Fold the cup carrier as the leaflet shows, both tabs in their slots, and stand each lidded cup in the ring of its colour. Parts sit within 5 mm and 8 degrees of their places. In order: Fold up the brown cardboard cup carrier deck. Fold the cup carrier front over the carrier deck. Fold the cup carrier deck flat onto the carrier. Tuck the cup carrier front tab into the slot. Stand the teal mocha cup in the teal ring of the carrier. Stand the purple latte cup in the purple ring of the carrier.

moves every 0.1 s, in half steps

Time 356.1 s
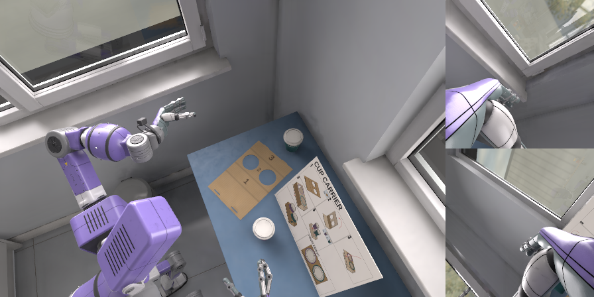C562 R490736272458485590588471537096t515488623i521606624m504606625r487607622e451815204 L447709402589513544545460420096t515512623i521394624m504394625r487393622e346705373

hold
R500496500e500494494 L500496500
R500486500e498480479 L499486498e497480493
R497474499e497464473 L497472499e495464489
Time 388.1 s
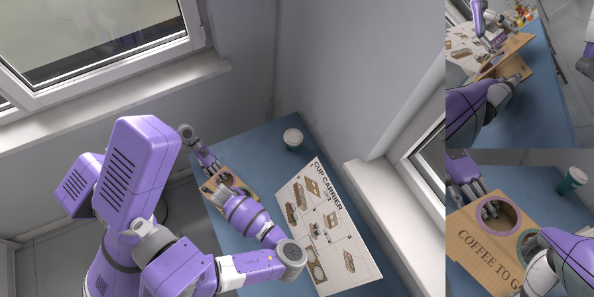C562 R475800341478593471557536573058t515510625i521583626m504583625r488583622e522737282 L449822393510599492431512572030t555396574i527357597m506346601r482355598e366762387

R501506502486498513500e501492513
Rt500500499 Li500501501m502530523r497498496
Rt500501499 Lr497499496
hold
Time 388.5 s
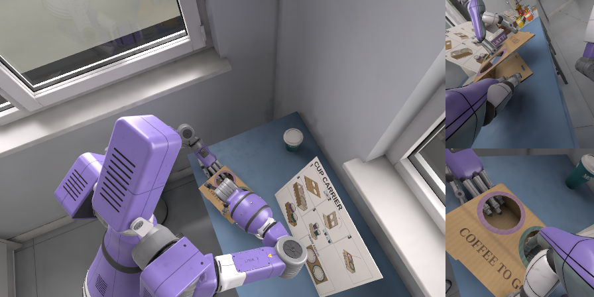C562 R474801341472588463553547570058t514510625i521583626m504583625r488583622e523736283 L449822393510599492431512572030t555396574i527357597m505346601r482355598e366762387

Lm502530523r498501498
R507502506 Li500501501r498498495
R511502511 Lr498499498
R510500509t501502500 Lm501530523
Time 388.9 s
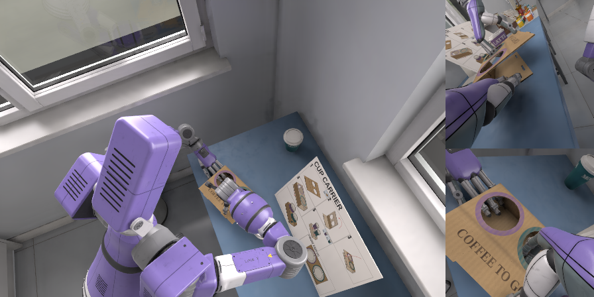C562 R475801342472588463554547570059t515509624i521583626m504583625r488583622e523736283 L449822393510599492431512572030t555396574i527357597m505346601r482355595e366762387

Lr498499500
Rt501503500
R501502502 Lr498499500
Lr498500501
hold
R502502504 Lm501529523
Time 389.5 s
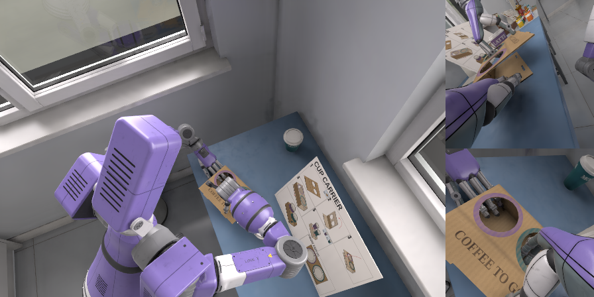C562 R476801342472588463554547570058t515510624i521583626m504583625r488583622e523736283 L449822393510599492431512572030t555396574i527357597m505346601r482354595e366762387

Rt500503501 Lr499501501
R500502504 Lm500529523r499500500
hold
R501502502t500503500
Rt501503500
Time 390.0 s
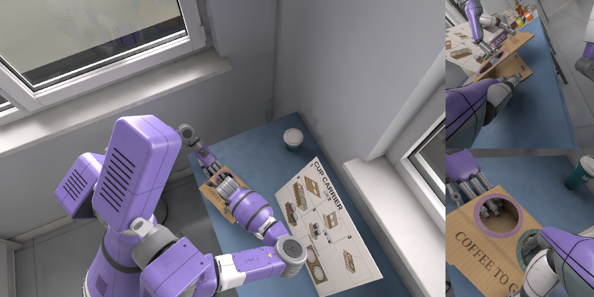C562 R476801343472588463554547570057t515511625i521583626m504583625r488583622e523736284 L449822393510599492431512572030t555396574i526357597m505346601r482354595e366762387

Ri500486500m500488500r500487500
Ri502492502m499491503r497489501 Lr499500501
Ri501482497m500485497r498484498 Li501501501
Ri500483496m500484495r500485497 Lr499501502
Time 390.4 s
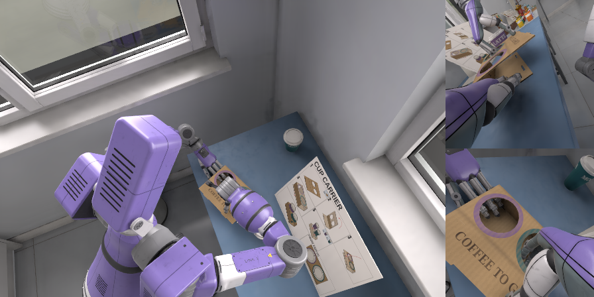C562 R476801343472588463554547570046t515511625i523572627m504573627r485571622e523736284 L449822393510599492431512572030t555396574i527357597m505346601r482353596e366762387

Ri499483496m501483494r502485496
Ri498484494m500487496r502487497 Lr499502503
Ri498484493m501488496r502488496 Li500501502
Ri499484492m501488495r502488496 Lr499503503
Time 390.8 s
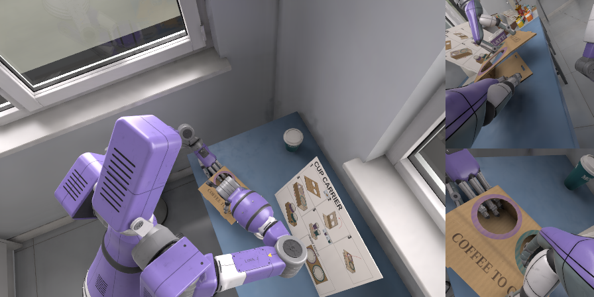C562 R476801343472588463554547570030t515509625i521554621m504554620r488554618e523736284 L449822393510599492431512572030t555396574i527357597m505346601r483354597e366762387

Ri499485491r502488495 Lm500528523r499505505
R501500502500500500500i499486491m500494498r501488494 Li501500500r499505505
Ri498486490m500494497r501488493 Lr498500499
Li501500500r497499498
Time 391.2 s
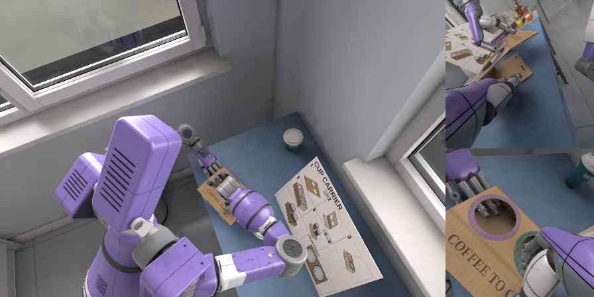C562 R476801343471588462553548570024t516504625i520543614m505543616r489544614e523736284 L450822393510599492432513572030t555396574i527356597m504346602r483357600e366762387

Li500501500r497499497
Lm500528522r497499497
Li499500500r497500497
hold
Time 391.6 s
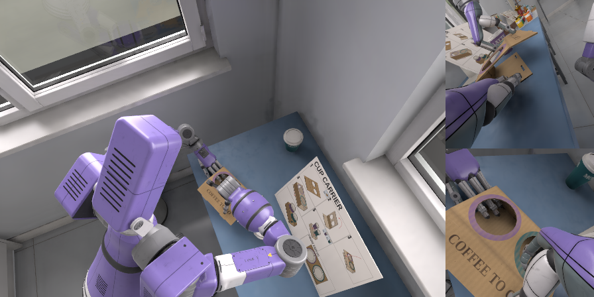C562 R476801343471588462553548570023t516505625i520542613m505542615r489543613e523736284 L449822393510599493432512572030t555396574i527357596m504346601r483356599e366762387

R500500500504500494500 Li499500501r497500497
R502504499516500487500 Li500501501m501530523
R501506497527500478500 Lr496496495
R499504498533500475500 Li500502502r496499499
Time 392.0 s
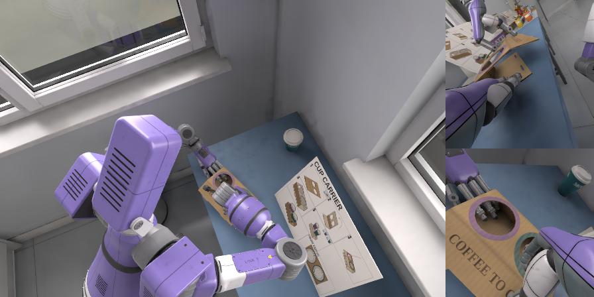C562 R476802343478593470556537574022t516505625i520542613m505542615r489542613e522738282 L449822393510599492432512572030t555396574i526356596m503345600r483356597e366762387

R499502498533500475500i500497501m500503502r499505502 Li500501501r496496495
R501500497532500473500i499494500r499509504 Lm502531524r496500500
R500500500532500473500i499492498r498511504e493518488 Li500502501m502530524r495497496
R498500501533498475500m500501500r499509503
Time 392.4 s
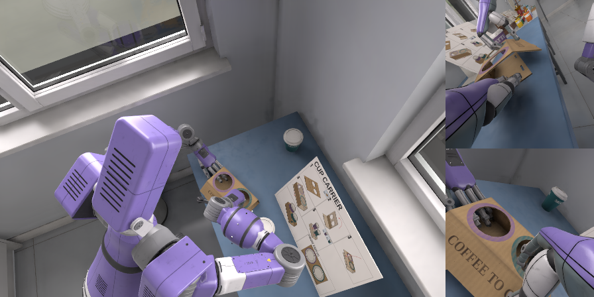C562 R477803343494599491561510579026t518505625i522546619m505544616r488550616e521741278 L449822393510599493432512572030t555396574i526356596m503345600r483355596e366762387

R498500501533498475500i498486490r500502500 Li501502502r495497497
R498500501533500475500r501495498
R498500501535500474500 Lm503530524
R498500501535498474500e485526491 Li500502503r496501501
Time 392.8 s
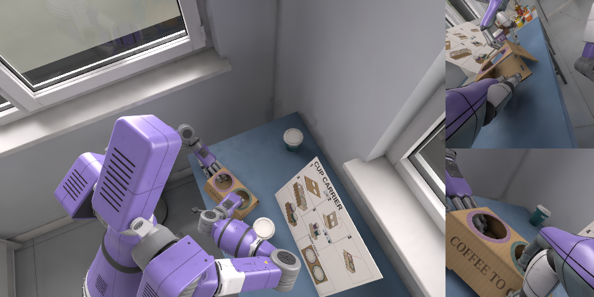C562 R478803344514598516560479577022t516507625i520543617m505544616r489548615e518747276 L449822393510599493432512572030t555396574i527356596m504345600r483353595e366762387

R498500501530498479500 Lr496502502
R498498501519498488500 Lr496502503
Lr495502503
Lr495503503
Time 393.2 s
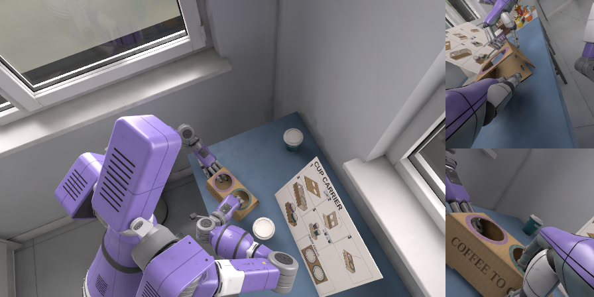C562 R478803345521594526557467575020t516508625i520541616m505544616r489548615e517750275 L449822393510599493432512572030t555396574i527357597m504346601r483354596e366762387

Lr495503503
R499500503505500496500 Lm503529523
R502500506517500489500 Lr495502502
R506500508525500483500
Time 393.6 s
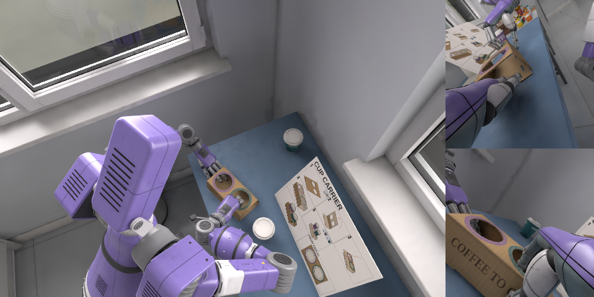C562 R478803345524592530556462573020t515508625i520540615m505544616r489548615e516751274 L449822393510599493432512572030t555396574i527357597m504346601r482355597e366762387

R504500505526500480500e487518501 Li500501501
R502502504523498482500
R499504503518498486500 Lm503529523
R498506501515500489500e486520487
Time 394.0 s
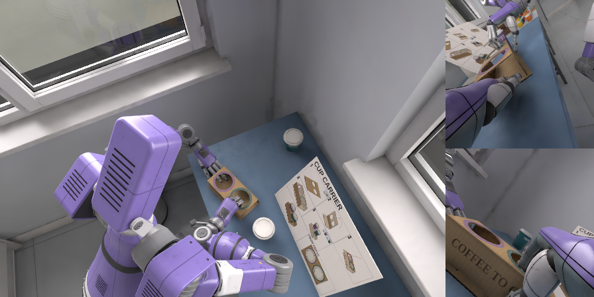C562 R479803346535582545549443566019t515508625i520538614m505544616r489548615e514754274 L449822393510599493432512572030t555396574i527357597m504346601r482355597e366762387

R498506501512500493500
R499506503510500493500e487518486 Lr496502502
R499506503510500493500
R501506502509500492500
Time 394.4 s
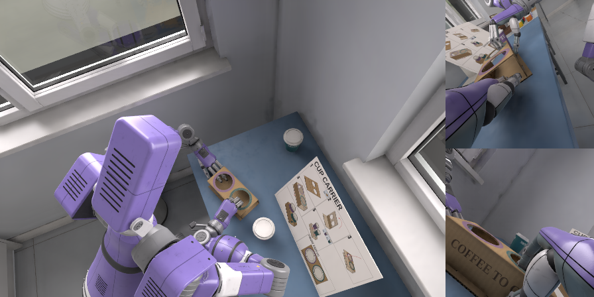C562 R479804346539577551547436561019t515507625i520538614m505544616r489548615e511758271 L449822393510599493432512572030t555396574i527357597m504346601r482355598e366762387

R502504504508498492500 Lr497502502
R502504504508498494500e491512489
R502504504508500494500 Lm503528523
R502504504506500493500e488514488
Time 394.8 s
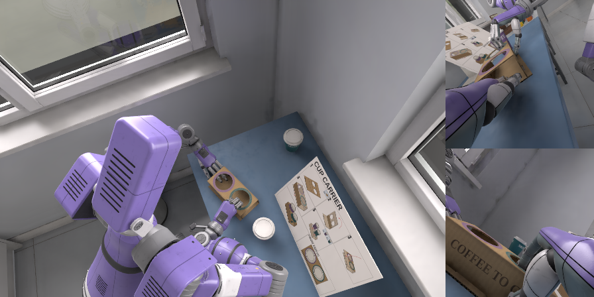C562 R479804346541573554545432558021t515506625i520539614m505544616r489548615e510760270 L449822393510599493432512572030t555396574i527357597m504346601r482355598e366762387

hold
hold
R502500506495500504500t500507500i500501499r500498499 Lr497501501
R502496506487500510500t500503500i500501500r500499500 Lm503529523
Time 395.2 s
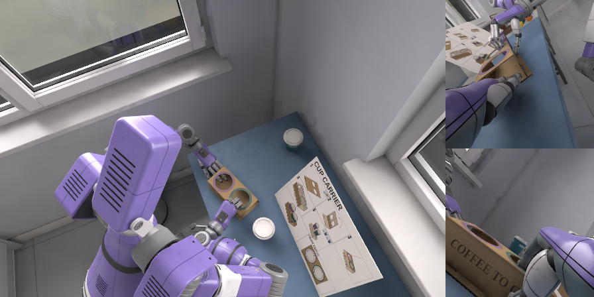C562 R479804346540576552546435560021t516506625i520540614m505544616r489547615e509760268 L449822393510599493432512572030t555396574i527357597m504346601r482355598e366762387

R502488504481500512500t500499500i500499500r500501500
R502474504480500515500t500498500i500500501m500501500 Lm503529523
R505444507475500519500t500497500i500501500m500502501r500503501e528464510
R509418511474498520500t500497500i500501499m500503501r500503501e536450517
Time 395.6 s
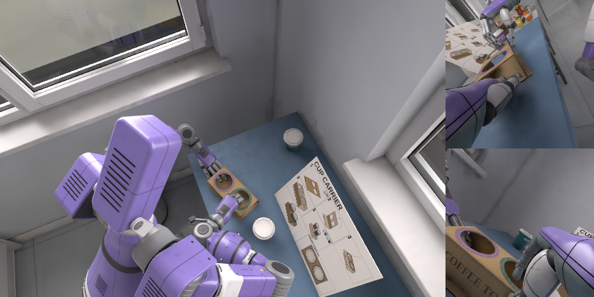C562 R479798347531586541552449568024t516504625i520541616m505545616r489548615e513755269 L449822393510599493432512572030t555396574i527357597m505346601r482355597e366762387

R528420531476494510500t500497499i500507502m500508502r500507502e540442522 L493522503505500513500
R549438553481492501500i500525508m500523506r499521504e537440526 L494518502502500510500
R564452569486490497500t500497499i501532509m499529507r499528505e534438525 L497512499500500506500m503529522
R567460576490488496500t500494500i501536507m499531506r499530504e529440522 L497508499500500504500i500499500m503528521
